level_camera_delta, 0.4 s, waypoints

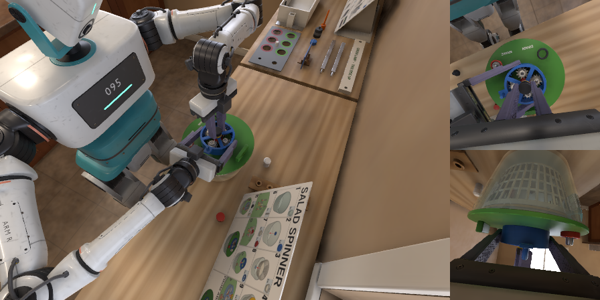R -33 592 397, 41 39 83, -90 0 44, 109. L -32 556 400, 0 100 0, 65 0 76, 29. Base. Camera 745, -1 86 51, 100 1 0

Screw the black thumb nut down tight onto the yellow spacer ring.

R500507499497499502490 L500500500500500500513 B499500500
